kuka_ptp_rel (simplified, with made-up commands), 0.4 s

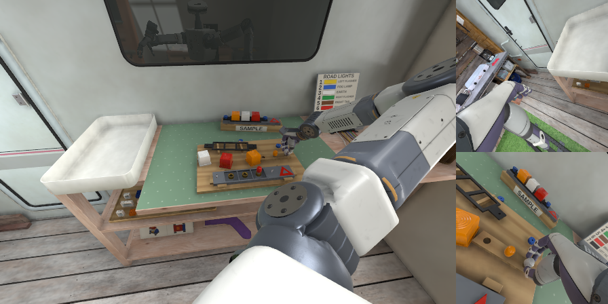R joints 50 126 -96 97 83 -16 39, 190 -754 53, 0 0 -100, 63 -78 0, 16, tips 15 32 124, 24 63 125, 7 63 124, -10 41 65, -21 39 59. L joints 89 14 -68 86 53 -97 62, 625 2 258, 0 0 -100, -100 0 0, 96, tips 15 12 123, 21 -106 124, 4 -106 125, -13 -107 122, -28 -104 102. Torso joints 649. Base. Head -59 39. Camera 95 -73 553, 40 -67 -63, -86 -52 0

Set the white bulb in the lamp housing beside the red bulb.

R: PTP_REL {A1 -0.20, A2 0.56, A3 0.70, A4 0.29, A5 1.23, A6 -0.48, A7 -1.15}
R: GRIP(0.0)
R: SET_thumb({thumb_x 0.2, thumb_y 9.3, thumb_z -3.7})
R: SET_index({index_x -1.0, index_y -7.2, index_z -2.4})
R: SET_middle({middle_x -0.2, middle_y -6.1, middle_z -2.6})
R: SET_ring({ring_x 0.0, ring_y 0.0, ring_z -2.7})
R: SET_little({little_x 0.7, little_y 0.0, little_z -3.2})
